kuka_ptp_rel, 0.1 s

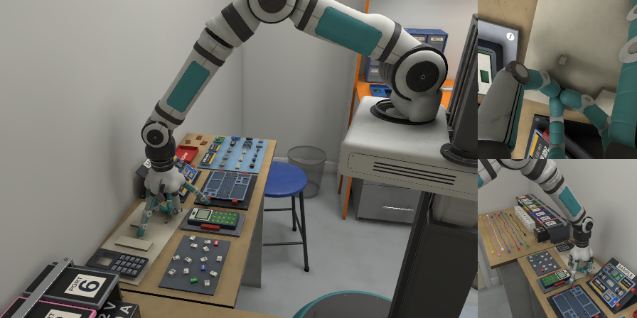R joints -22 58 86 -1 37 50, 602 221 11, -1 -2 -100, 89 -45 0, 4, tips 0 -9 132, 104 -34 137, 7 9 132, -7 8 133, -103 -33 137. Torso joints 749. Base. Camera 86 924 637, 35 -81 -47, -92 -40 0

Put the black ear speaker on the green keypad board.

PTP_REL {A1 -0.01, A2 -0.70, A3 0.44, A4 0.01, A5 0.26, A6 0.00}
GRIP(0.0)
SET_little({little_x 3.0, little_y 0.2, little_z 1.7})
